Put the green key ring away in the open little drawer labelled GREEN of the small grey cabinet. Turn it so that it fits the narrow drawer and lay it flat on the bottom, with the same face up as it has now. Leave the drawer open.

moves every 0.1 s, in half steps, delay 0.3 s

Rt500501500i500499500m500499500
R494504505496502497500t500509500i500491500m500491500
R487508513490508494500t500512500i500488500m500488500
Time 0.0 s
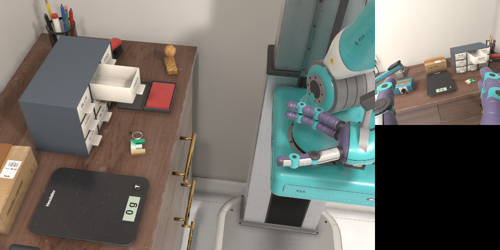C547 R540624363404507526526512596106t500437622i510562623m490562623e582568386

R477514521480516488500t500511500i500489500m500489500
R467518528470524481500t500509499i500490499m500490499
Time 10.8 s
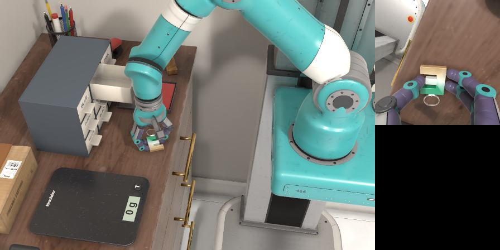C547 R479696423500600499408500461026t500475622i510517623m490514623e519588417

Rt500501500i500495500m500500501
Ri500495500m500501500
Rt500504499i500498499m500498499
Rt500505499m500497499
Ri500497499
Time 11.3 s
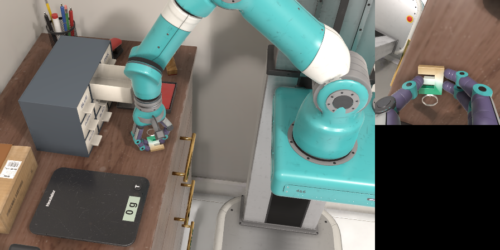C547 R479696423500600499408500461025t500475622i510515623m490513623e519588417

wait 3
R502498499
R503484501502500504500
R503468505501504511500
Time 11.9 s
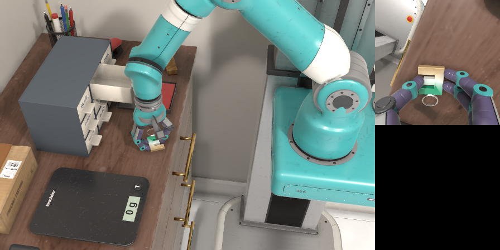C547 R479696423500600499408500460024t500475622i510515623m490513623e519588417

R503454510503508519500
R505440513503514528500
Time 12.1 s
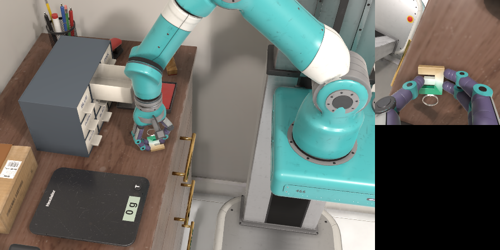C547 R480694423498600500408498461024t500475622i510515623m490513623e520587417

R505428513501524533500
R505422511496534531500
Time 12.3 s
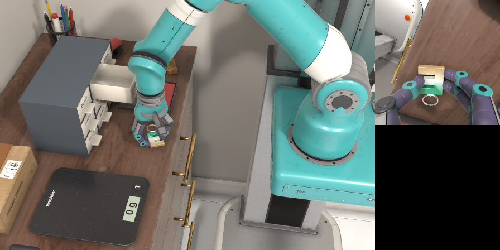C547 R480690424493600501407493463024t500475622i510515623m490513623e525583417

R505422509492540529500
R501424506489542526500
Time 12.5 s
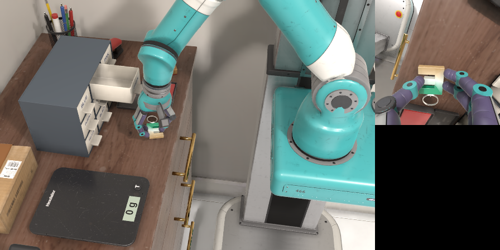C547 R480683425480598502406482471024t500475622i510515623m490513623e532576417

R502424504485544523500
R500428504484544522500
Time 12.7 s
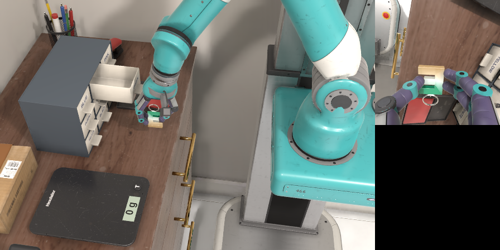C547 R480674426470595503405471485024t500475622i510515623m490513623e541572416

R498434505481544521500
R491440509478544518500
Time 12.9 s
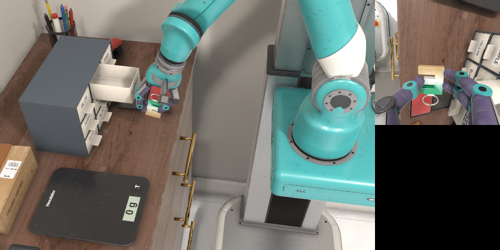C547 R480664427461592504408460507024t500475622i510515623m490513623e548568415

R486446512477544516500
R479456515477542516500
